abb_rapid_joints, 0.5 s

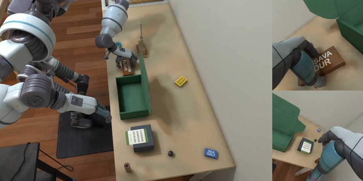R joints -64 62 112 130 95 -69 15, 419 -553 349, 0 1 -100, 100 0 0, 119, tips 21 -14 152, 30 130 154, 6 130 155. L joints 113 27 -114 134 36 -96 124, 512 -4 28, 2 1 -100, -98 -18 -2, 79, tips 22 -7 153, 30 -105 154, 6 -108 154. Torso joints 428. Base. Camera 637 -903 1079, -4 55 -84, 100 3 -3
T_ROB_R: MoveAbsJ [-64.0,62.4,112.2,130.4,95.0,-68.8,15.5], vmax, fine, tool0;
T_ROB_R: g_MoveTo 119.0;
T_ROB_R: Set_thumb [21.3,-13.6,151.9];
T_ROB_R: Set_index [29.9,129.6,153.6];
T_ROB_R: Set_middle [5.7,130.3,154.5];
T_ROB_L: MoveAbsJ [113.0,27.3,-114.1,134.5,35.6,-96.1,124.0], vmax, fine, tool0;
T_ROB_L: g_MoveTo 79.4;
T_ROB_L: Set_thumb [21.6,-6.9,153.3];
T_ROB_L: Set_index [29.7,-105.1,154.2];
T_ROB_L: Set_middle [6.0,-108.2,154.4];
Set_torso [428.2];
Set_base [0.0,0.0,0.0];

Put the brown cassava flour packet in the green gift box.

T_ROB_R: MoveAbsJ [-64.0,62.5,112.2,130.3,95.0,-68.8,15.5], vmax, fine, tool0;
T_ROB_L: MoveAbsJ [112.7,27.1,-114.9,134.1,34.7,-95.7,124.3], vmax, fine, tool0;
T_ROB_L: g_MoveTo 67.7;
T_ROB_L: Set_thumb [21.3,-13.8,153.2];
T_ROB_L: Set_index [29.7,-103.4,154.2];
T_ROB_L: Set_middle [6.0,-99.9,154.4];
Set_base [-0.2,-0.2,0.0];
